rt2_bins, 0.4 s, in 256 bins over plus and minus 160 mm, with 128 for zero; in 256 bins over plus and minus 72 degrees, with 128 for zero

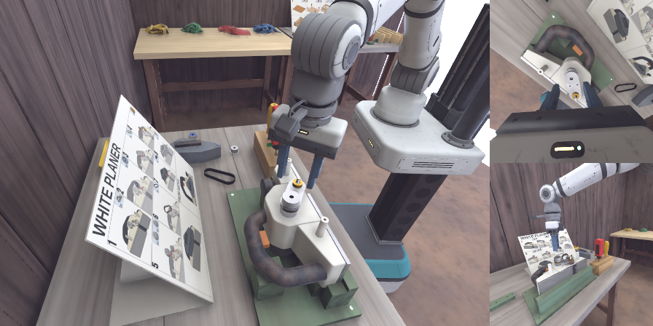R 511 484 221, 0 0 -100, 88 -47 0, 46. Base. Camera 620 842 537, -3 -78 -63, -100 0 4

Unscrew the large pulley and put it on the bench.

0 128 128 92 128 128 128 148 128 128 128
